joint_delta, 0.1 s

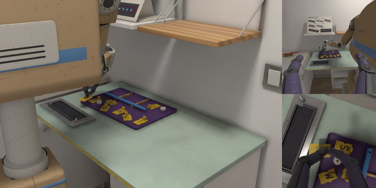R joints 24 -1 44 76 -33 -85 54, 459 -390 62, 33 17 -93, 45 -90 -1, 1, tips 0 -9 146, 0 8 146. L joints -13 52 39 131 -66 50 152, 249 232 444, 12 -99 -7, -99 -12 2, 126, tips 0 75 146, 0 -74 147. Torso joints 724. Base. Camera -865 125 614, 80 -48 -37, -52 -85 -1

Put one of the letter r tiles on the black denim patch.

R487500324480629567611499t500508497i500487494 B500500500
